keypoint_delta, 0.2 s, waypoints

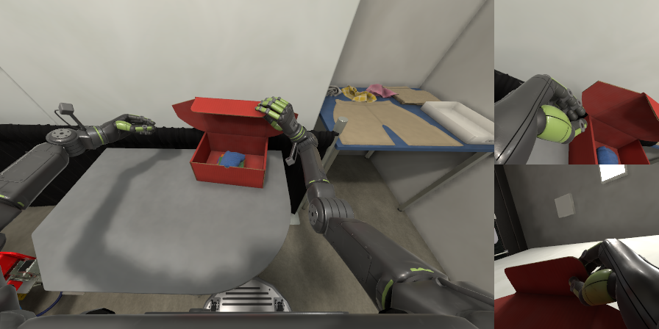R 43 291 504, -88 -19 44, -6 -87 -50, 0, tips 17 48 120, 21 64 126, 4 58 125, -13 56 122, -28 58 109. L -348 350 502, 95 27 18, 19 -1 -98, 3, tips 15 -38 124, 21 -57 125, 4 -56 125, -12 -57 121, -28 -59 109. Base. Head 0 48. Camera 1361, 0 74 67, 100 0 0

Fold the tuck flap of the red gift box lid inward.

R500503501501511506500492495t498483505i500494500m500502501r500503500l500503500 L500500500501501496499501505t500500500i500500500m500500500r500499500l500500500
